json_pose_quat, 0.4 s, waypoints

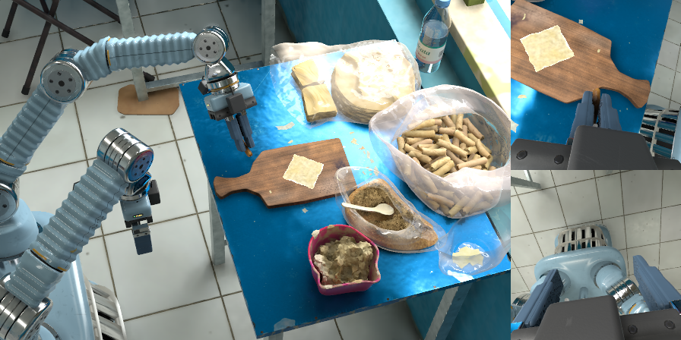R 356 -139 913, 0 0 -100, 0 -100 0, 94. L 618 57 821, 15 -66 -74, -97 -22 1, 11. Camera 322 -993 2286, 17 55 -82, 96 -28 1
{"right": {"position": [0.356, -0.139, 0.913], "rotation": [0.000, 1.000, 0.000, -0.001], "gripper": 0.094}, "left": {"position": [0.618, 0.057, 0.821], "rotation": [0.227, 0.731, -0.580, 0.280], "gripper": 0.011}}

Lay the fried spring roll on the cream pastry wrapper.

{"left": {"position": [0.671, 0.011, 0.820], "rotation": [0.162, 0.836, -0.398, 0.340], "gripper": 0.009}}
